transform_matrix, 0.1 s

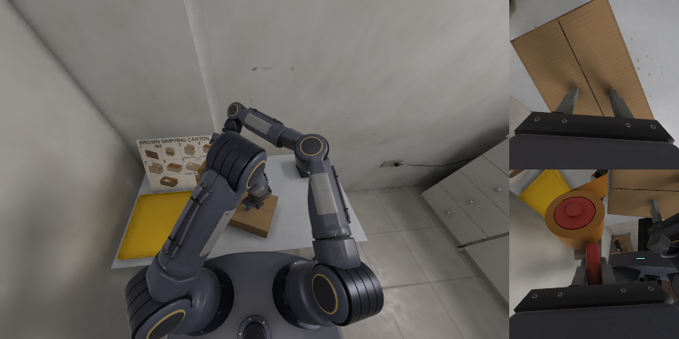R 480 132 337, -59 45 -67, -38 -89 -26, 22. L 415 -2 119, 21 16 -97, 62 -78 0, 59. Base. Camera 49 -4 867, 61 -2 -79, -4 -100 0
right matrix: 0.715 -0.376 -0.590 0.480 -0.101 -0.890 0.445 0.132 -0.692 -0.259 -0.674 0.337; gripper: 0.022
left matrix: 0.757 0.620 0.205 0.415 0.599 -0.784 0.160 -0.002 0.260 0.002 -0.966 0.119; gripper: 0.059
base: 0.000 0.000 0.000

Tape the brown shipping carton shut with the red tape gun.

right matrix: 0.697 -0.368 -0.616 0.472 -0.069 -0.889 0.453 0.157 -0.714 -0.273 -0.645 0.334; gripper: 0.000
left matrix: 0.758 0.621 0.201 0.413 0.599 -0.784 0.164 0.002 0.259 -0.004 -0.966 0.114; gripper: 0.060
